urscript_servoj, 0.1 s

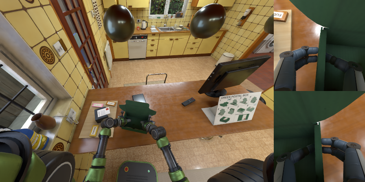R joints -22 -19 117 24 -50 97, 469 -72 87, 63 -9 -77, -12 -99 2, 5, tips 0 -12 128, 12 11 130, -12 11 129. L joints 1 -16 114 47 -73 63, 492 139 86, 63 -8 -77, -12 -99 0, 5, tips 0 12 128, 12 -9 131, -12 -9 130. Torso joints 705. Base. Camera 111 5 880, 68 4 -74, 6 -100 0
servoj([-0.3921, -0.3291, 2.0414, 0.4203, -0.8716, 1.6918]) # right
rq_move(244) # right
set_thumb([0.000, -0.012, 0.128]) # right
set_index([0.012, 0.011, 0.130]) # right
set_middle([-0.012, 0.011, 0.129]) # right
servoj([0.0177, -0.2725, 1.9920, 0.8278, -1.2682, 1.1020]) # left
rq_move(245) # left
set_thumb([0.000, 0.012, 0.128]) # left
set_index([0.012, -0.009, 0.131]) # left
set_middle([-0.012, -0.009, 0.130]) # left
set_torso([0.705])
set_base([0.000, 0.000, 0.0000])

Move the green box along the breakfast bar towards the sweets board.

servoj([-0.3916, -0.3286, 2.0384, 0.4214, -0.8709, 1.6905]) # right
rq_move(255) # right
set_thumb([0.000, -0.008, 0.126]) # right
set_index([0.012, 0.008, 0.129]) # right
set_middle([-0.012, 0.007, 0.126]) # right
servoj([0.0171, -0.2732, 1.9889, 0.8284, -1.2640, 1.0992]) # left
rq_move(255) # left
set_thumb([0.000, 0.007, 0.126]) # left
set_index([0.012, -0.004, 0.128]) # left
set_middle([-0.012, -0.003, 0.126]) # left
set_torso([0.681])
set_base([0.000, 0.000, 0.0001])
